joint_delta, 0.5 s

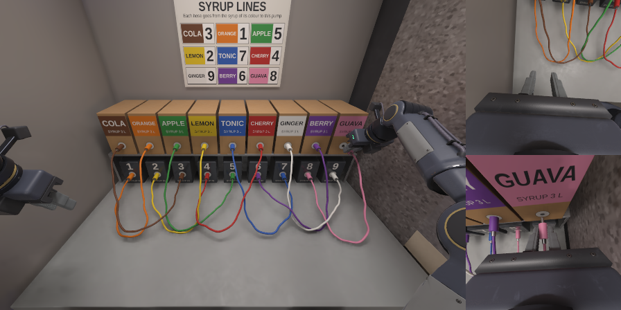R joints 16 24 5 49 -11 64 -18, 627 -430 198, 63 0 -77, 0 -100 0, 17. L joints -29 -21 -23 87 -28 86 -4, 342 386 217, 43 0 -90, 0 -100 0, 30. Torso joints 338. Base. Head 0 31. Camera 62 0 515, 86 0 -52, 0 -100 0

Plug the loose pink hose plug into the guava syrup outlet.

R500509500491501496500484 B500500500 E500501
